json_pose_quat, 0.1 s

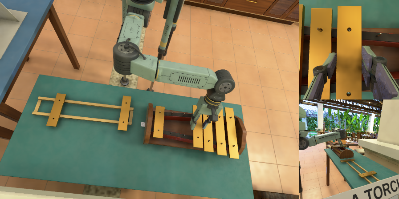R 598 481 886, 39 12 -91, 30 -95 0, 44. Base. Camera 906 266 1592, -41 -5 -91, -39 91 13
{"arm": {"position": [0.598, 0.481, 0.886], "rotation": [0.032, -0.966, -0.151, -0.207], "gripper": 0.044}, "base": [0.000, 0.000, 0.000]}

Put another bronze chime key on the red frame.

{"arm": {"position": [0.597, 0.481, 0.883], "rotation": [0.032, -0.966, -0.150, -0.208], "gripper": 0.034}}
